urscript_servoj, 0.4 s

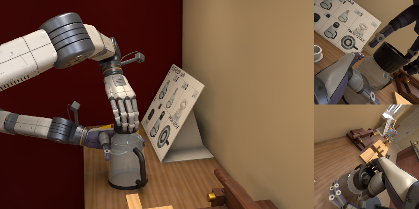R joints 112 20 -120 73 98 -108 149, 600 -220 195, 0 1 -100, -26 -97 -1, 96, tips 14 -10 123, 22 101 125, 4 103 126, -13 99 122, -28 98 105. L joints 53 8 -75 83 -1 -32 134, 605 -212 96, 14 -93 -34, -99 -14 0, 96, tips 15 30 113, 22 -118 116, 4 -121 116, -12 -120 113, -28 -113 96. Torso joints 624. Base. Camera 12 -1028 541, 63 72 -29, 75 -66 -2
servoj([1.9529, 0.3457, -2.0898, 1.2755, 1.7137, -1.8885, 2.5947]) # right
rq_move(0) # right
set_thumb([0.014, -0.010, 0.123]) # right
set_index([0.022, 0.101, 0.125]) # right
set_middle([0.004, 0.103, 0.126]) # right
set_ring([-0.013, 0.099, 0.122]) # right
set_little([-0.028, 0.098, 0.105]) # right
servoj([0.9327, 0.1398, -1.3175, 1.4450, -0.0092, -0.5551, 2.3443]) # left
rq_move(0) # left
set_thumb([0.015, 0.030, 0.113]) # left
set_index([0.022, -0.118, 0.116]) # left
set_middle([0.004, -0.121, 0.116]) # left
set_ring([-0.012, -0.120, 0.113]) # left
set_little([-0.028, -0.113, 0.096]) # left
set_torso([0.624])
set_base([0.000, 0.000, 0.0000])

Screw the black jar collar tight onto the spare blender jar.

servoj([2.0067, 0.3666, -2.0792, 1.3320, 1.6868, -1.8914, 2.5244]) # right
set_thumb([0.015, -0.013, 0.123]) # right
set_index([0.021, 0.106, 0.125]) # right
set_middle([0.004, 0.107, 0.126]) # right
set_ring([-0.013, 0.107, 0.121]) # right
set_little([-0.028, 0.104, 0.102]) # right
servoj([0.9377, 0.2071, -1.3123, 1.5278, 0.0207, -0.5732, 2.3330]) # left
set_thumb([0.015, 0.036, 0.107]) # left
set_index([0.021, -0.130, 0.107]) # left
set_middle([0.004, -0.130, 0.109]) # left
set_ring([-0.012, -0.131, 0.105]) # left
set_little([-0.031, -0.125, 0.084]) # left
